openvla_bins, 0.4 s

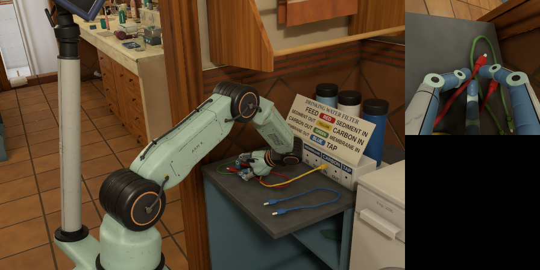R 147 135 1510, -58 33 74, 32 -74 59, 14, tips 0 -11 146, 17 10 146, -12 7 146. Base. Camera 1487, -7 -91 -41

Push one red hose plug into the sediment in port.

128 128 128 128 128 128 26 128 123 128 128 128 128 128 128 128 128 128 128
